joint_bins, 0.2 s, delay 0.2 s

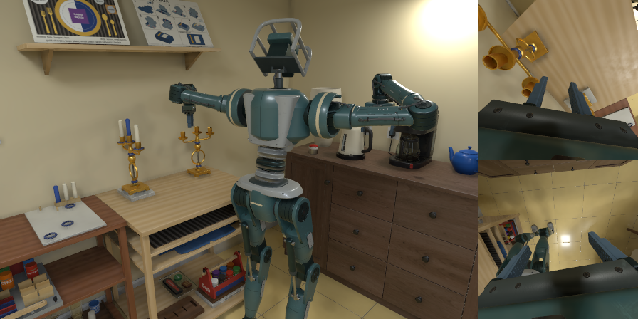R joints 114 84 -88 129 -71 108 -132, 299 -335 409, 0 0 -100, 0 -100 0, 110. L joints 68 124 -73 88 -78 89 -91, 140 684 351, 0 1 -100, -83 -55 0, 42. Torso joints 481. Base. Camera -1143 -745 696, 74 61 -28, 63 -77 -2

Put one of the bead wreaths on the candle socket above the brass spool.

129 130 129 130 129 129 128 255 129 130 128 129 128 128 127 97 128 122 126 130
